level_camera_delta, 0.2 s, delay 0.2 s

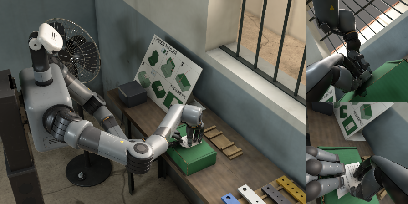R 158 1320 1443, -6 99 -16, 34 17 92, 25, tips 17 26 123, 25 67 125, 6 67 125, -14 68 121. L 100 1319 1438, 72 60 36, -54 80 -26, 0, tips 17 -40 123, 24 -54 124, 6 -52 124, -13 -50 120. Base. Camera 1414, -1 61 80, 100 1 0

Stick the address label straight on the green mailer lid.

R499513500500500500501t500500500i500500500m500500500r500500500 L500500500t501493498i500505498m500505497r500500500
